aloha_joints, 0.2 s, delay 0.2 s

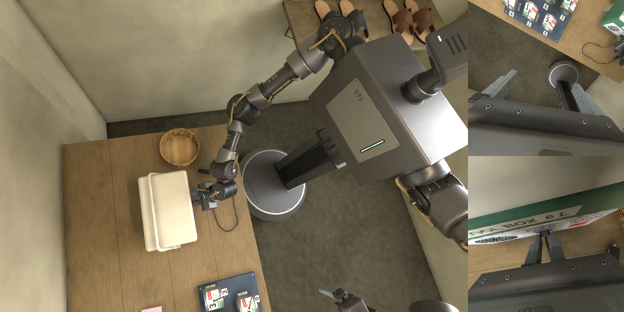R joints 43 3 -70 59 -24 -66 102, 618 -40 67, 52 -12 -85, -23 -97 0, 17. L joints -28 133 33 116 -69 31 145, 437 412 512, 0 0 -100, 0 -100 0, 110. Torso joints 931. Base. Camera 699 75 1190, -28 -19 -94, -89 43 17
[-0.490, 2.325, 0.571, 2.027, -1.199, 0.548, 2.529, 1.00, 0.758, 0.045, -1.227, 1.034, -0.417, -1.143, 1.776, 0.15, 0.931, 0.000, 0.000, 0.000]

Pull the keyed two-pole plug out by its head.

[-0.491, 2.326, 0.571, 2.026, -1.199, 0.548, 2.529, 1.00, 0.719, 0.065, -1.231, 1.127, -0.419, -1.213, 1.797, 0.00, 0.931, 0.000, 0.000, -0.001]
